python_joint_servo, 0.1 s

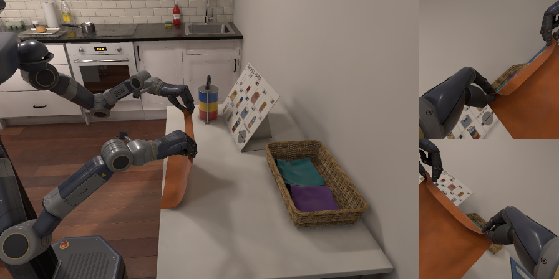R joints 46 47 -57 98 46 -42 -1, 630 -132 1073, 57 30 -76, 68 35 64, 0, tips 15 47 123, 26 50 125, 2 46 124, -10 43 56, -22 42 51. L joints 43 47 -53 98 44 -44 -1, 634 131 1081, 58 -29 -76, -68 34 -64, 0, tips 15 -36 126, 22 -50 125, 8 -47 126, -10 -43 56, -22 -42 51. Torso joints 592. Base. Camera 635 -859 1604, 6 83 -55, 100 -7 0
right.servo_j([0.798, 0.827, -1.000, 1.705, 0.806, -0.728, -0.012])
right.gripper.move(0.000)
right.move_thumb(0.015, 0.047, 0.123)
right.move_index(0.026, 0.050, 0.125)
right.move_middle(0.002, 0.046, 0.124)
right.move_ring(-0.010, 0.043, 0.056)
right.move_little(-0.022, 0.042, 0.051)
left.servo_j([0.745, 0.813, -0.927, 1.705, 0.772, -0.773, -0.017])
left.gripper.move(0.000)
left.move_thumb(0.015, -0.036, 0.126)
left.move_index(0.022, -0.050, 0.125)
left.move_middle(0.008, -0.047, 0.126)
left.move_ring(-0.010, -0.043, 0.056)
left.move_little(-0.022, -0.042, 0.051)
torso.move(0.592)
base.move(0.000, 0.000, 0.000)

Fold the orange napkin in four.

right.servo_j([0.783, 0.824, -1.010, 1.654, 0.816, -0.700, -0.041])
right.move_thumb(0.017, 0.065, 0.115)
right.move_index(0.020, 0.037, 0.120)
right.move_middle(0.005, 0.038, 0.119)
right.move_ring(-0.010, 0.043, 0.055)
right.move_little(-0.021, 0.042, 0.051)
left.servo_j([0.733, 0.808, -0.936, 1.659, 0.779, -0.752, -0.043])
left.move_thumb(0.018, -0.062, 0.116)
left.move_index(0.020, -0.038, 0.120)
left.move_middle(0.005, -0.038, 0.120)
left.move_little(-0.021, -0.042, 0.051)
